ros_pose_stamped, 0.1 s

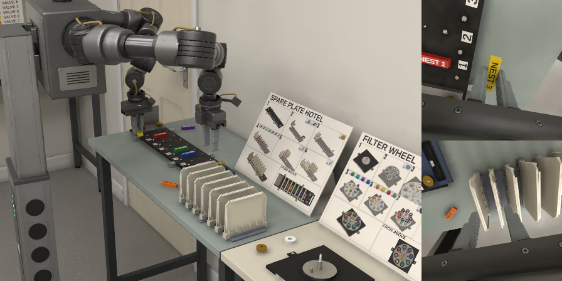R 395 -391 197, 0 0 -100, 13 -99 0, 40. L 320 137 73, 0 0 -100, -99 -17 0, 15. Base. Camera -341 -2093 947, 37 85 -37, 92 -40 0
right_pose: {position: {x: 0.3950, y: -0.3909, z: 0.1971}, orientation: {x: 0.998, y: 0.065, z: 0.001, w: 0.001}}
right_gripper: {position: 0.0400}
left_pose: {position: {x: 0.3200, y: 0.1370, z: 0.0728}, orientation: {x: -0.765, y: 0.644, z: -0.002, w: 0.001}}
left_gripper: {position: 0.0151}
base: {forward: 0.0000, left: 0.0000, turn_left: 0.000}

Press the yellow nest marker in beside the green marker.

right_pose: {position: {x: 0.3953, y: -0.3910, z: 0.1969}, orientation: {x: 0.998, y: 0.065, z: 0.001, w: 0.000}}
left_pose: {position: {x: 0.3560, y: 0.1137, z: 0.0757}, orientation: {x: -0.892, y: 0.452, z: -0.001, w: 0.002}}
left_gripper: {position: 0.0000}
